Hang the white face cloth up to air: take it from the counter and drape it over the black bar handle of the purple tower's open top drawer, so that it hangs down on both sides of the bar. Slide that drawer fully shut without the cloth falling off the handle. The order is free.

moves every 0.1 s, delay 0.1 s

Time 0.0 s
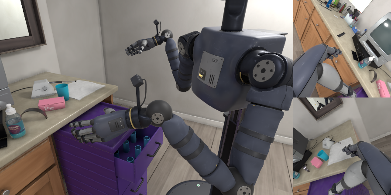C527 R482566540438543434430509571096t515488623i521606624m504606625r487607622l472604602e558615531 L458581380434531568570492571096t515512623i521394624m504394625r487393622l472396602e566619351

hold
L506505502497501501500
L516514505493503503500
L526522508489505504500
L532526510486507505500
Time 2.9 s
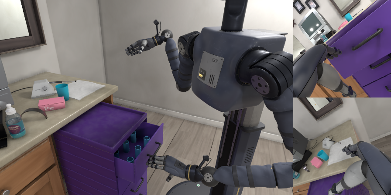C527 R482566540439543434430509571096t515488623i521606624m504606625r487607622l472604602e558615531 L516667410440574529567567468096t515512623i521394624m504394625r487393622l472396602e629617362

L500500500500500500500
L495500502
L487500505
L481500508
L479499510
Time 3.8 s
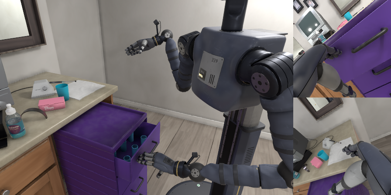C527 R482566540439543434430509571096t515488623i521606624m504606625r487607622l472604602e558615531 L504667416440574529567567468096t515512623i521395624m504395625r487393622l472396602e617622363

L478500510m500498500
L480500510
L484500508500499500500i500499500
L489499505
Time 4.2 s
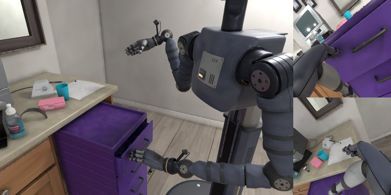C527 R482566540439543434430509571096t515488623i521606624m504606625r487607622l472604602e558615531 L494667421440574529567567468096t515512623i521395624m504394625r487393622l472396602e607625365

L492499504
L492500503m500497499
L494500502
L496500501
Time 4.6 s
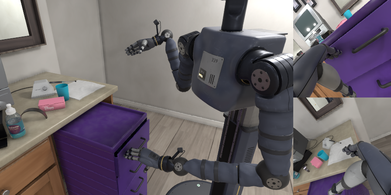C527 R482566540439543434430509571096t515488623i521606624m504606625r487607622l472604602e558615531 L490667423439574529567567468096t515512623i521396625m504395626r487393622l472396602e604626367

L497500501
L498500501m499497500
L498500501m499497500
L497500502
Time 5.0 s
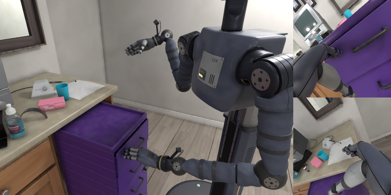C527 R482566540439543434430509571096t515488623i521606624m504606625r487607622l472604602e558615531 L489667423439574529567567468096t515512623i521396625m504394625r487393622l472396602e602626368

L497500502
L497500501
L498500501m500497499
L498500501
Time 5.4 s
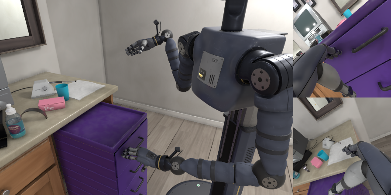C527 R482566540439543434430509571096t515488623i521606624m504606625r487607622l472604602e558615531 L488667424439574529567567468096t515512623i521396625m504394625r487393622l472396602e601627368

L497500501
L497500502
hold
hold
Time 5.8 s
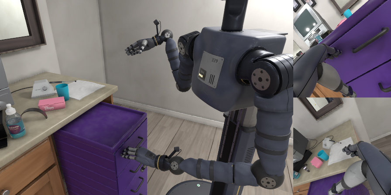C527 R482565540439543434430509571096t515488623i521606624m504606625r487607622l472604602e558615531 L487667424439574529567567468096t515512623i521396625m504395625r487393622l472396602e601627369

R498501501501499500500t500501500i500499500m500499500r500499500 L500500499t500499500i500501500m500499500r500501500
R492504502505495503500t500509501i500491501m500491500r500491500l500493504 L509500492503500498500t500496501i500505500m500505500r500505500l500503502
R486508503510491505500t500512501i500487501m500488500r500488500l500491505 L520501483507500496500t500494501i500504500r500505500
R483509503512489506500t500515501i500487501m500488500r500488500l501491504 L530501474510500495500t500492501i500500499m500506500r500505500l500503502
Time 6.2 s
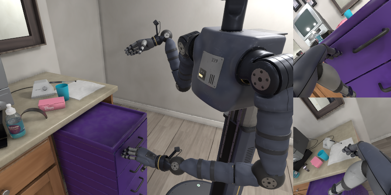C527 R481566541440544433427505568096t515491624i521602625m504603625r487603622l472603603e558615531 L488666423440574530567567470096t515510623i521401626m504395625r488395622l472396603e602626367

R483508503512489507500t500513500i500488500m500488500r500488500l501490504 L532500470511500495500t500493500m500506500r500505500l500504502
R483509504512489507500t500503500i500499500m500499500r500494500l500495502 L524500473510500495500t500495500m500506500r500505500
R482510504512489506500t500513500i500493500m500496500r500494500l500494501 L513500479509499496500t500495500i501492498m500506501r500505500l500503501
R482510504512489506500t500501500i500501500m500499500 L505501485511499495500t500494500i501491497m500506500r500505500
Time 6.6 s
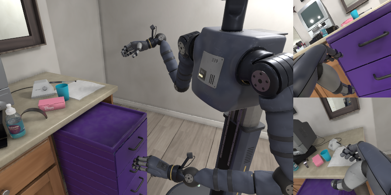C527 R473571542447551432417486554067t515507624i521587626m504589625r488588622l472591609e555615531 L501666412445573541572566480082t515501624i520405627m504404625r488402622l472401605e612622356

R482509504512490507500t501512500i500494500m500495500 L502502489515500493500t500494500m500505500r500505500
R483509503512490507500t500497500i500499500 L500501490516500492500t500495500m500505500r500505500l501507503
R483509503512489506500t500506500i500497500 L499501490516499492500t500495500m500505500r500505500l501515503
R483509504512489506500t499495500i500501500m500498500 L499501491516499492500t500495500i500496499m500505500r500505500l500513503e495498492
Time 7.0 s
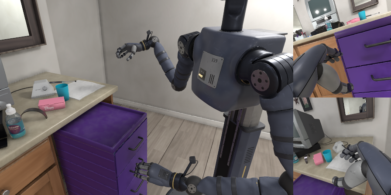C527 R466575544453558434412469535055t516515625i521583626m504586625r488585622l474583611e551614533 L502667407452568555579561494074t515495624i521400626m504411625r488409622l472405607e611619349

R483509504512489506500 L499501491516499492500t500495500m500505500r500505500e494498492
R483509504513489507500 L499501490517499493500t500496500m500505500r500505500l500505500
R483509503513489507500 L498501489517499493500t500496500m500505500r500505500
R483509502512489506500 L497502489516499492500t500496500m500505500r500505500l500504500
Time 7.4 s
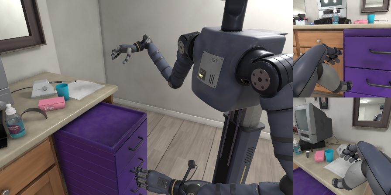C527 R458580546458566438411456512059t515510625i521584626m504584625r488585622l474583611e546611536 L502667403458557571585551510067t515489624i521396625m504417625r488415622l472419609e608618345

R483509503512489506500 L497501490516500492500m500505500r500505500l500505500
R483509503512489507500 L497501490516500493500t500497500m500505500r500505500l500505500
R483509503512489507500 L497502490516499493500t500497500m500505500r500505500l500504500
R483509503512489506500 L497502490516499492500t500497500m500505500r500505500l500505500
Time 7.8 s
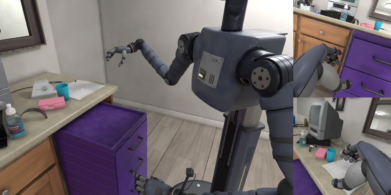C527 R451584547462573444416447488059t515510625i521584626m504584625r488585622l474583611e540607540 L501667399463542583590537521060t515485624i521396625m504424625r488422622l472425609e604617341

R484509503512490506500 L497502490516499492500t500497500m500505500r500505500l500505500
R484509503513490507500 L496502490516499492500t500497500m500505500r500505500l500505500
R483509503513489507500 L497502491516499492500t500497500m500505500r500505500l500505500
R483509503512489506500 L497502490516499493500t500497500m500505500r500505500l500505500
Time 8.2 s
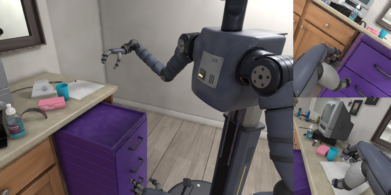C527 R443588549463580452425444464059t515510625i521584626m504584625r488585622l474583611e533602543 L500667395466525591593519530053t515481624i521396625m504430625r488428622l472431609e599617339

R483510503512489506500 L498502491515500493500t500497500m500505500r500505500l500505500
R484510502512489506500 L499501495509500496500t500497500m500505500r500505500l500505500
R484509502512489506500 Lt500497500m500505500r500505500l500505500
R484509503512489507500 Lt500496500m500505500r500505500l500506500
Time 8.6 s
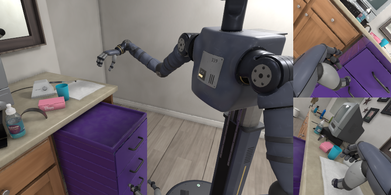C527 R436593550463584461439446442059t515510625i521584626m504584625r488585622l474583611e526595546 L499667392467509594594504533046t515478624i521396625m504437625r488435622l472438609e596616338

R483509503513489507500 L500499500500500500500m500505500r500505500l500506500
R483510503513489507500 Lt500496500m500505500r500505500l501506500
R484510503512489506500 Lt500496500m500505500r500505500
R486510502512489506500 Lt499496500m500505500r500505500
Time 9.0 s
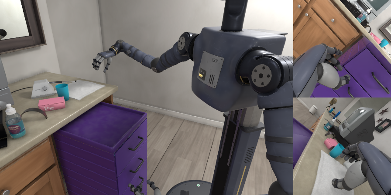C527 R428598552460587470456454423059t515510625i521584626m504584625r488585622l474583611e519588548 L499667392467509594594504533039t516474624i521396625m504443625r488441622l472445609e596616338

R488511502512489507500 L500500500t499496500m500505500r500505500
R490513502512489507500 Lt500496500r500505500
R492515501513489506500 Lt500496500
R495516500513489506500 Lt500496500
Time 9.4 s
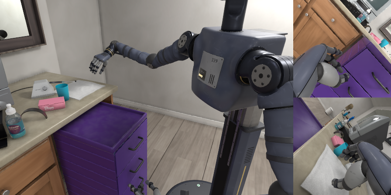C527 R422603553456587479474466410059t515510625i521584626m504584625r488585622l474583611e512582547 L499667392467509594594504533031t515469624i521396625m504449626r488447622l473447609e596616338

R497517500512489507500 Lt500496500
R499519499512489507500 Lt500496500
R500520499512489506500 Lt500496500
R501518499511490505500 Lt500496500
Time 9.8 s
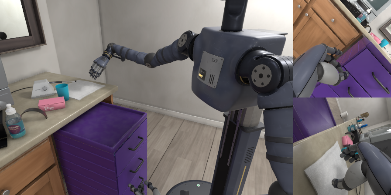C527 R421611554450586488493482402059t515510625i521584626m504584625r488585622l474583611e510581546 L499667392467509594594504533025t515464624i521396625m504450625r488449622l473447609e596616338

R501515500509491505500 Lt500496500
R501509500506494503500 L500500500t500496500
Lt500496499i500503501m500501500r500480500l499483500
Lt501487495i500509502m500504498l500480500
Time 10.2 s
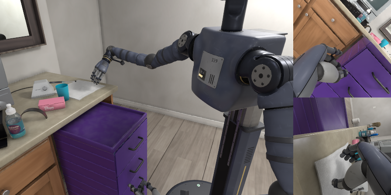C527 R421617554446584493507496400059t515510625i521584626m504584625r488585622l474583611e510582546 L499667392467509594594504533021t515459625i521396625m504450625r488449622l473447609e596616338

Lt500499500i500504500m500500499r500505500l500503500
Li500502499r500506500l500507499
Li500501499m500499500r500507499l501507499
R500500500 Li500504500r500507499l501506499
